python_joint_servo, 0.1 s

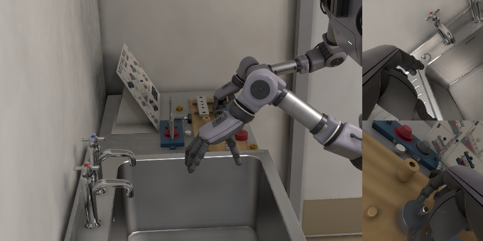R joints -20 37 104 26 -45 15, 397 -454 41, 1 0 -100, 100 -4 1, 30, tips 14 14 124, 23 74 126, 5 44 66, -12 41 58, -27 38 54. L joints 17 41 115 38 -89 16, 520 425 293, 0 0 -100, -100 0 0, 96, tips 15 12 123, 26 -105 124, 5 -106 125, -16 -106 122, -40 -102 103. Torso joints 588. Base. Camera 634 1608 923, -3 -92 -40, -100 4 -3
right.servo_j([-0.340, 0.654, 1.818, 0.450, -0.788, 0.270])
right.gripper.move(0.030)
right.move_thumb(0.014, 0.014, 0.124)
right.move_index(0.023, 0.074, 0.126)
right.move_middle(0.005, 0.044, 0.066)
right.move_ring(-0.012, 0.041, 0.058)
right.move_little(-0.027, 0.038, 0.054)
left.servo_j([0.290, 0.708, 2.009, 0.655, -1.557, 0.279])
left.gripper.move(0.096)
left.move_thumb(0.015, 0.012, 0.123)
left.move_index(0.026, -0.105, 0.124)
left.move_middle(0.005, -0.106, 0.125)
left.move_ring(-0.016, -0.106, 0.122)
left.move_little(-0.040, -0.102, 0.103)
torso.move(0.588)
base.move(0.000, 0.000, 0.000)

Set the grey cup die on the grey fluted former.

right.servo_j([-0.344, 0.726, 1.887, 0.494, -0.829, 0.304])
right.gripper.move(0.015)
right.move_thumb(0.016, 0.031, 0.122)
right.move_index(0.022, 0.058, 0.122)
right.move_middle(0.005, 0.044, 0.064)
right.move_ring(-0.011, 0.041, 0.057)
right.move_little(-0.027, 0.039, 0.052)
left.servo_j([0.291, 0.705, 2.007, 0.654, -1.558, 0.278])
